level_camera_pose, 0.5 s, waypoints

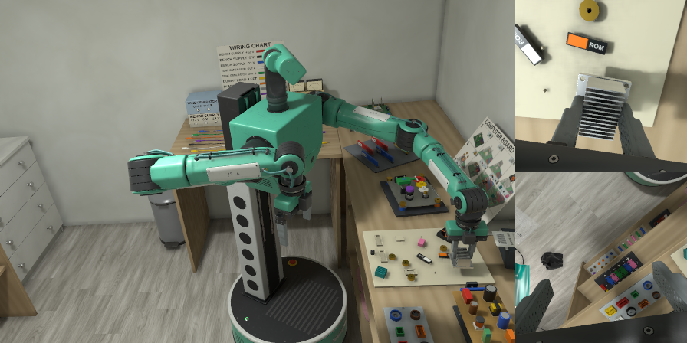R 21 731 920, 0 100 1, 56 -1 83, 110. L 541 1007 1063, 1 100 1, 99 0 -15, 37. Base. Camera 1085, -6 51 86, 99 11 0
R505683480500600501556499583110 L635752516501600501599500485037 B500500500

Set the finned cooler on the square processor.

R506681482500600500556500583110 L636751517501600500599499485030 B452578500
